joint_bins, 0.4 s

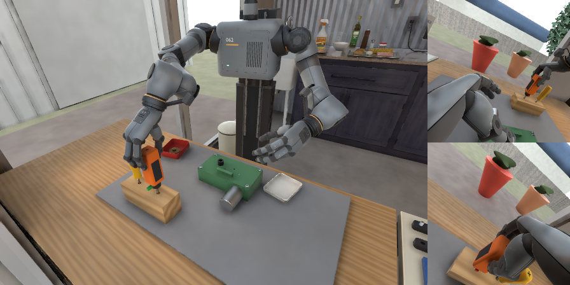R joints 78 20 -64 51 44 -71 63, 784 -48 204, 0 -1 -100, 97 -23 0, 36, tips 17 20 124, 26 72 125, 6 73 125, -14 43 56. L joints 7 29 5 112 68 -60 37, 598 212 193, 10 -87 -49, -99 -11 -1, 80, tips 17 1 124, 28 -95 125, 6 -95 125, -13 -40 66. Torso joints 667. Camera 1143 325 548, -76 -38 -53, -42 91 -4

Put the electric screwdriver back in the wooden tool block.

128 128 128 128 128 128 128 112 126 111 131 128 136 129 129 136 130 128 128 128 128 128 128 128 128 128 128 212 128 128 128 128 128 128 128 128 128 128 128 128 128
